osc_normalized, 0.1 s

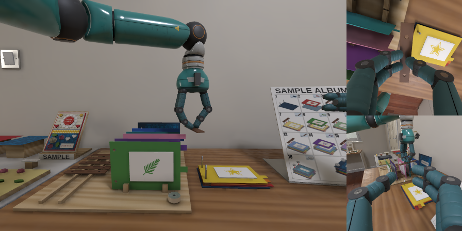R 635 -16 213, -21 98 0, 98 21 0, 26, tips 0 -22 146, 12 21 147, -12 21 147. L 587 282 155, 0 -1 -100, 73 -68 0, 3, tips 0 11 144, 12 -10 145, -12 -10 146. Base. Head 36 4. Camera 173 53 213, 81 58 -8, 58 -81 0

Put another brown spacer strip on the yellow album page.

[0.000, 0.000, 0.000, 0.000, 0.000, 0.000, 0.59, 0.000, 0.000, 0.000, 0.000, 0.000, 0.000, 0.000, 0.000, 0.000, 0.008, -0.008, -0.123, -0.002, -0.004, -0.102, 1.00, 0.000, 0.000, 0.000, 0.000, 0.000, 0.000, 0.000, 0.000, 0.000, 0.000, 0.000, 0.000, 0.000, 0.000]
